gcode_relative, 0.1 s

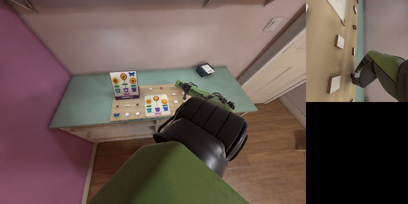R 356 -696 29, 11 -69 -71, 99 11 4, 7, tips 15 30 124, 15 61 125, 7 44 68, -10 42 60. Base. Head -46 57. Camera 98 -51 756, 37 -39 -84, -72 -69 0

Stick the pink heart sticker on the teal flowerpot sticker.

G91 G1 X0.0 Y0.6 Z2.5 A0.0 B0.0 C0.2 S0.0
